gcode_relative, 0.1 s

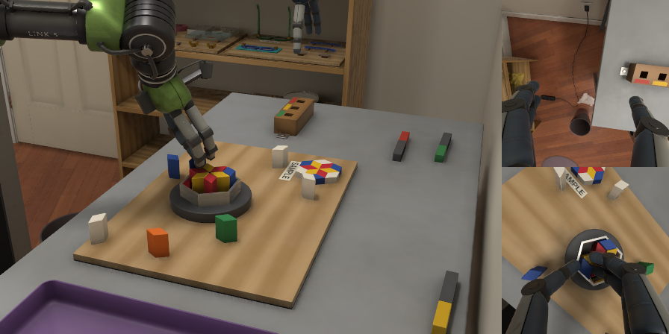R 423 9 87, 37 16 -91, 76 -61 21, 14, tips 0 -16 145, 12 14 146, -12 16 147. L 433 584 147, 7 7 -99, 2 -100 -7, 126, tips 0 75 145, 12 -74 147, -12 -74 147. Camera 816 -798 491, -32 84 -43, 94 35 0

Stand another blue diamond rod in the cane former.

T1 G91 G1 X0.0 Y0.0 Z0.0 A0.0 B0.0 C0.0 S16.9
